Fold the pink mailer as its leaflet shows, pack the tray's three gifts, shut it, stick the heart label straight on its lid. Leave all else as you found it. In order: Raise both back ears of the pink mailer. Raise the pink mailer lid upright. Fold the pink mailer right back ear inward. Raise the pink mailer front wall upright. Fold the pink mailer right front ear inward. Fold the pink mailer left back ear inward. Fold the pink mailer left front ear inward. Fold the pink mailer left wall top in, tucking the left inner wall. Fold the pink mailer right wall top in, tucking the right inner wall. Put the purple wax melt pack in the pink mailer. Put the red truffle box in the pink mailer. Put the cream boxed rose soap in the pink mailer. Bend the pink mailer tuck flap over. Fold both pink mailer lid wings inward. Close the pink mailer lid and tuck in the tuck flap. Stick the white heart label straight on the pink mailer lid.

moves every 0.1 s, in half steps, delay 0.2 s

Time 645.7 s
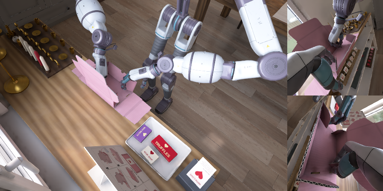C556 R443728428452587484534502406000t519545653i528562654m506564652e412643558 L499722418480598497597520515082t522493654i530391655m506391654e641643392

L503494501501500502500
L509478470499504498500
L513470453
L514472455501504497500i501501500
L509482470i500501500
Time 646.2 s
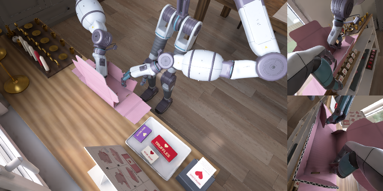C556 R443728428452587484534502406000t519545653i528562654m506564652e412643558 L499721420478597496596522517082t522493654i530390655m506391654e642644394

hold
hold
hold
L508518474498490511500e522504514
L520534453496480525500e546512535
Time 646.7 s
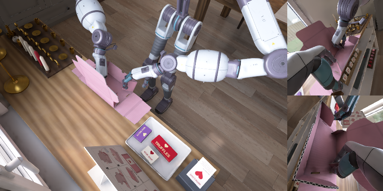C556 R443728428452587484534502406000t519545653i528562654m506564652e412643558 L501717414479598497596521516081t522493654i530391655m506391654e644637391

L539538455493478530500e564516550
L556526472493480528500e572510556
L568520487492480526500e572504556
L566520496491480524500e563504554
L560528507489482525500e553514556
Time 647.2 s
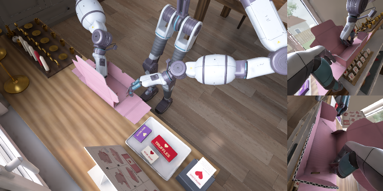C556 R443728428452587484534502406000t519545653i528562654m506564652e412643558 L510722406461591488587541528081t522493654i530391655m506391654e656639399

L555536513488484525500
L555540517488484525500
L548548522489484523500
L540558524488484521500
L535568528488484521500
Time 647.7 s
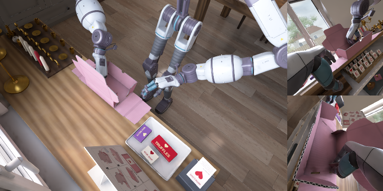C556 R443728428452587484534502406000t519545653i528562654m506564652e412643558 L525729408445579473571561535081t522493654i530391655m506391654e669643413

L531570528486484522500
L511586513486484522500e464582557
L487604492484484522500
L478582486491490516500
L487538492496496506500
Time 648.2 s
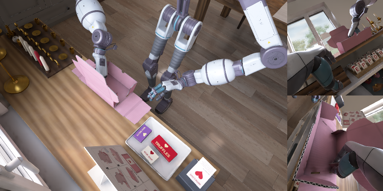C556 R443728428452586484534502406000t519545653i528562654m506564652e412643558 L531747413436563457552577535081t522493654i530391655m506391654e668659428

L496508495
hold
L500502500t508498500i500494500m500505500
Lt512481500i500501501m499509501
Lt511482501m499507502
